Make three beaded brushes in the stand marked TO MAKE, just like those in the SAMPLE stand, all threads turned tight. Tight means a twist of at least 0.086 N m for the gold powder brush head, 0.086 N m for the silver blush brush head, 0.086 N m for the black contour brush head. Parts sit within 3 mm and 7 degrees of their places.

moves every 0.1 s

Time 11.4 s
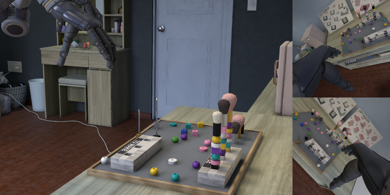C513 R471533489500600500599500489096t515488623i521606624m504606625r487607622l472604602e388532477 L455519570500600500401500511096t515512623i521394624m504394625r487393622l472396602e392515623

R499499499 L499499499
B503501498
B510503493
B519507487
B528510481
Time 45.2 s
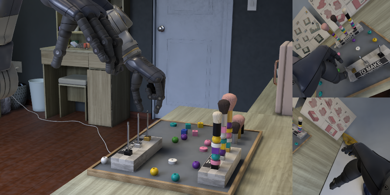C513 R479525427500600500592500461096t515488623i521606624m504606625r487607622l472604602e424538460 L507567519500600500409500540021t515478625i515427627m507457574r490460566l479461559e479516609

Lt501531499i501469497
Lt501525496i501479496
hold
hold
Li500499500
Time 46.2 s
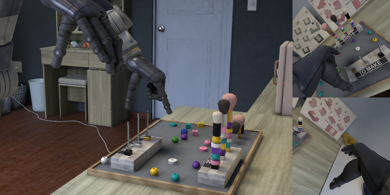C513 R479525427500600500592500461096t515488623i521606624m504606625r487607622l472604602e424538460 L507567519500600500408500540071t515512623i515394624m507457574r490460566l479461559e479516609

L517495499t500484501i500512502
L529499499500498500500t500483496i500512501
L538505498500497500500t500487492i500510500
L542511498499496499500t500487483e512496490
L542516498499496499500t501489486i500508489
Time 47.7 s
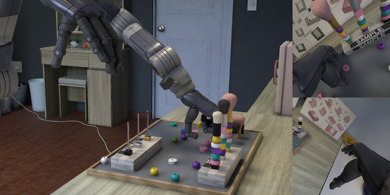C513 R479525427500600500592500461096t515488623i521606624m504606625r487607622l472604602e424538461 L545590517500600500404500528019t517477606i517428607m506457574r490460566l479461560e487518595

Lt500501500i500501500m501500500r500500499l500500499
L499501500
L499507500t500501500i499499501r500500501l500500501
L499515500
L499517500
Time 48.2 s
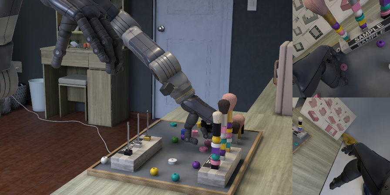C513 R479525427500600500592500461096t515488623i521606624m504606625r487607622l472604602e424538461 L545595517500600500404500528018t517476606i517430607m507457574r490460566l478461560e487519593

L499515500
L499508500
hold
hold
Lt501492501i501508501
Lt500498500i500501500
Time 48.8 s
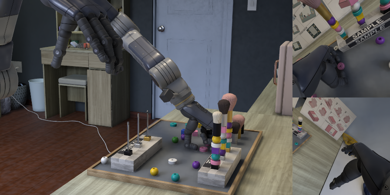C513 R479525427500600500592500461096t515488623i521606624m504606625r487607622l472604602e424538461 L545598517500600500404500528016t517475606i517431607m507457574r490460566l478461560e486521592

Lt500497499i500503499m500500497r500500498l501500498
Lt500498499i500502499r500500497l501500497
Lm500500497
Lm500500497r500500497l500500497
Lt500497501i500504501m499500503r500500503l500500503
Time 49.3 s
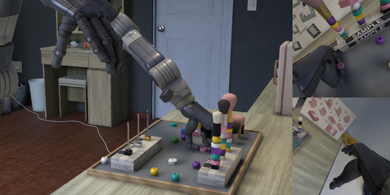C513 R479525427500600500592500461096t515488623i521606624m504606625r487607622l472604602e424538461 L545598517500600500404500528009t517470606i518436607m507457571r491460562l479461556e486521592

Ll500500503
Lt500501500i500499500
Lt501499499i501501499m500499500r499500500l500500499
Lt501498498i501502498m500500497r500500497l500500497
Lt501497499i501504499
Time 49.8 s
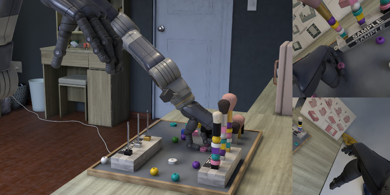C513 R479525427500600500592500461096t515488623i521606624m504606625r487607622l472604602e424538461 L545598517500600500404500528007t518469606i518437607m506457572r490460564l479461557e486521592

Lt500497499i500504499m500500497r500500497l501500497
L499497500m500500497r500500497
L498491500t500496499m500500497l501499498
L497483499m500500497r500500497l500499498
L490475495500504500500m500500497e506490508
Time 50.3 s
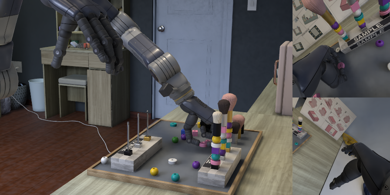C513 R479525427500600500592500461096t515488623i521606624m504606625r487607622l472604602e424538461 L544593516500600499404500529007t517469606i518437608m506457568r491460560l479460554e486520593

L478469489500511500500e507486512
L470467486500516500500m500499498r499499499l500499499e507485513
L466469483500518500500
L463472482500518500500
L462473481500518501500m500500499r500499499l500500499
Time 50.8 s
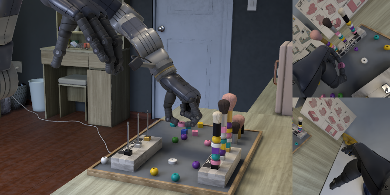C513 R479525427500600500592500461096t515488623i521606624m504606625r487607622l472604602e424538460 L527576508501600499417501556007t517469606i518437608m506456565r490459558l478459553e489513599

L462474480500518501500e512485499
L461476480500518500500e513485496
L460478480500518500500e512487493
L460479480500518500500e512488489
L460482480500517500500e512490487
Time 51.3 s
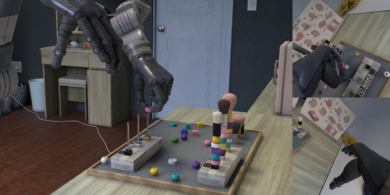C513 R479525427500600500592500461096t515488623i521606624m504606625r487607622l472604602e424538461 L506564496501600500441501581007t517469606i518437608m506456564r490459558l478459552e495506597

L462487481500515501500
L470496485500511501500
L482506491500506500500
L492509496
L497505499
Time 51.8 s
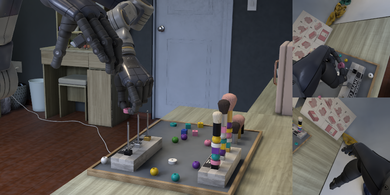C513 R479525427500600500592500461096t515488623i521606624m504606625r487607622l472604602e424538461 L495564491500600500452500588007t517469606i518437608m506456564r490459558l478459552e497507592

hold
hold
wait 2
L500506502
L500513502
L499513502
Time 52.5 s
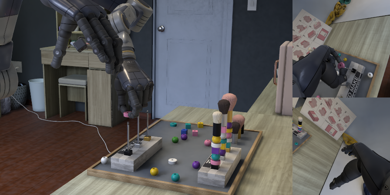C513 R479525427500600500592500461096t515488623i521606624m504606625r487607622l472604602e424538461 L495567491500600500452500588007t517469606i518437608m506456564r490459558l478459552e496508592

L499510501
L499509501
L499511501
L499517500e497505498
L499523500
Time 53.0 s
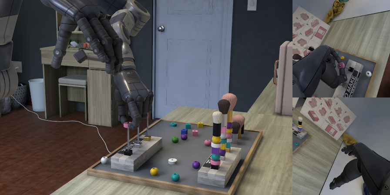C513 R479525427500600500592500461096t515488623i521606624m504606625r487607622l472604602e424538461 L495574491500600500452500588007t517469606i518437608m506456564r490459558l478459552e494511592

L499527501
L499528501
L499523500
L499516500
L499508501
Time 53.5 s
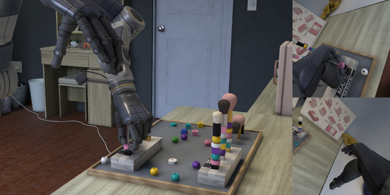C513 R479525427500600500592500461096t515488623i521606624m504606625r487607622l472604602e424538461 L495587491500600500452500588007t517469606i518437608m506456564r490459558l478459552e490517591

hold
hold
hold
L499499500t500498499i500502499
L499498500t500501500i500501500
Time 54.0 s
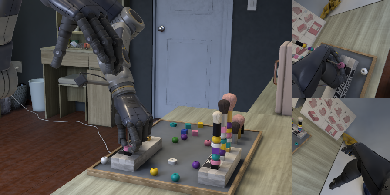C513 R479525427500600500592500461096t515488623i521606624m504606625r487607622l472604602e424538461 L495588491500600500452500588007t517469606i518437608m506456564r490459558l478459552e490517591

Lt500502500i500498500
L500498500t500503501i500497500
L500498500t500504500i500496500
L499496500t499505501i499495500m500500502r500500502l500500502
L499487501t499504500m500501506
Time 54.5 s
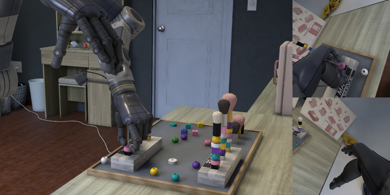C513 R479525427500600500592500461096t515488623i521606624m504606625r487607622l472604602e424538461 L495586491500600500452500588016t517474607i517432608m506456565r490459559l478459553e490517591

L499476501t500502500m500501507r500501506l501502505e510488502
L499465500m500500506e514483501
L500458498500499500500m500500504r500501505l500500503e514482499
L506464494500493500500r500500502l500500502e509491493
L512475489500486500500r500500502l500500502e504502484
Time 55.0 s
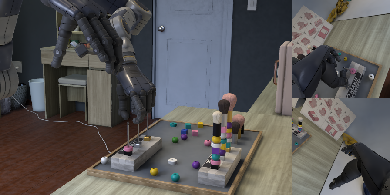C513 R479525427500600500592500461096t515488623i521606624m504606625r487607622l472604602e424538460 L497568490500600499446500584017t517476607i517431608m506457573r490460565l478461558e495510591

L517489483500482500500e502509476
L521501480500481500500m500499501e500511471
L523509480500482500500e498511470
L522512481500482500500e497510470
L520515482500481499500e497509469
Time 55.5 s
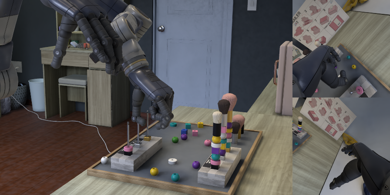C513 R479525427500600500592500461096t515488623i521606624m504606625r487607622l472604602e424538461 L508570480499600500422499563017t517476607i517430608m506456574r490460566l478461559e495515576

L519517483500481499500
L519518484500482499500
L518520484499482499500
L516522485499482499500
L514523488500483500500
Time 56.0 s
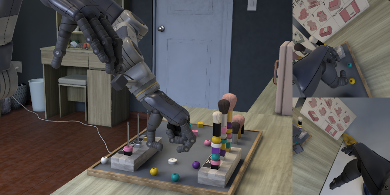C513 R479525427500600500592500461096t515488623i521606624m504606625r487607622l472604602e424538461 L519582470500600500404500530017t517476607i517430608m506456574r490460566l478461559e492519559

L510523492500487500500
L505521495500492499500e495500483
L501512499e498499491
hold
L499499501499500500500
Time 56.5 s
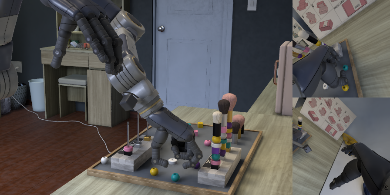C513 R479525427500600500592500461096t515488623i521606624m504606625r487607622l472604602e424538460 L522590468500600500402500520017t517476607i517430608m506456574r490460566l478461559e490519550

hold
L500501501t500499500
L500508502t500497499i500503499m500500499r500500499
L500515502t500498500i500502500m500501500r500500501
L500517501t500498499i500502499m500500499r500500499
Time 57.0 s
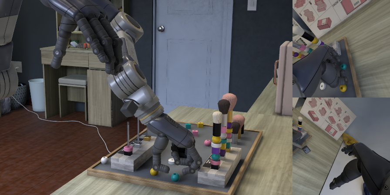C513 R479525427500600500592500461096t515488623i521606624m504606625r487607622l472604602e424538461 L522594469500600500402500519014t517474606i517432607m506457574r490460566l478461559e489520550

L499514501t500501500i500500501m500500501r500500501
L499508501t500499499i500502499m500500499r500500499
Lt500501501i500499501m500500501r500500501
hold
hold
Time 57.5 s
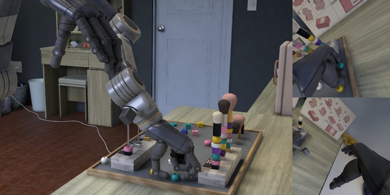C513 R479525427500600500592500461096t515488623i521606624m504606625r487607622l472604602e424538461 L522597468501600499402501520014t517474606i517433608m506457574r490460566l478461559e487521549

Lt500496500i500504500
Lt500495500
Li500505500
Lt500497500i500505500
hold
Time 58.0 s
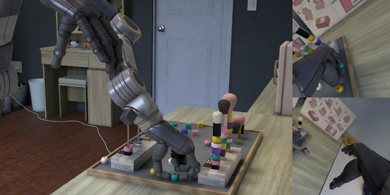C513 R479525427500600500592500461096t515488623i521606624m504606625r487607622l472604602e424538460 L522597468501600499402501519007t517469607i518438608m506457574r490460567l478461559e487521549

Lt500502499i500501499r500500499
Lt501500498i501502498m500500498r500500498l501500499
Lm500500497r500500497l501500497
Lt500497499i500503499m500500497r500500497
L499499501m500500497r500500497
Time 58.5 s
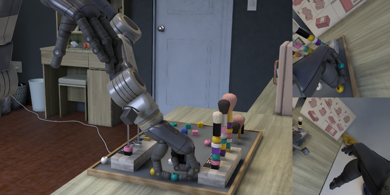C513 R479525427500600500592500461096t515488623i521606624m504606625r487607622l472604602e424538460 L522597469501600499402501519006t518469606i518439607m506457571r490460563l479461557e487521549

L499496501t500498500m500500497r500500497l500500498
L498486502500501500500i500503499m500500497r500500497
L495475505500502500500m500500497r500499498l500499498e508495511
L487466512500506500500e511496523
L479461518500510500500e509498532
